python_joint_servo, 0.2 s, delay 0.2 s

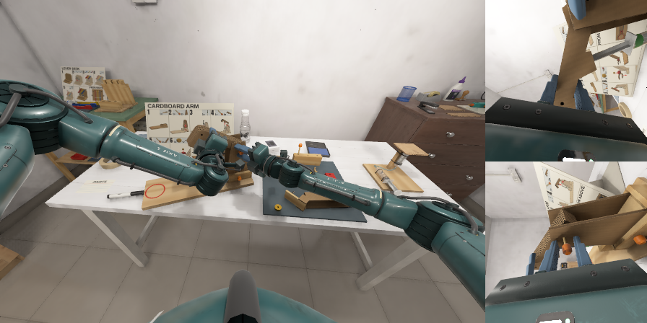R joints 60 33 -77 95 -12 -13 -25, 601 12 183, 69 72 -8, 10 -21 -97, 29. L joints 106 20 -127 110 7 -94 -1, 589 109 252, 98 18 0, -11 56 -82, 31. Torso joints 325. Base. Head 0 38. Camera 116 0 515, 79 0 -62, 0 -100 0
right.servo_j([1.047, 0.584, -1.336, 1.651, -0.207, -0.226, -0.440])
right.gripper.move(0.029)
left.servo_j([1.844, 0.341, -2.209, 1.920, 0.130, -1.639, -0.016])
left.gripper.move(0.031)
torso.move(0.325)
base.move(0.000, 0.000, 0.000)
head.move(0.001, 0.664)

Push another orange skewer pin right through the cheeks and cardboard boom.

right.servo_j([1.010, 0.651, -1.328, 1.776, -0.219, -0.282, -0.445])
right.gripper.move(0.030)
left.servo_j([1.843, 0.342, -2.212, 1.925, 0.118, -1.637, -0.008])
left.gripper.move(0.000)
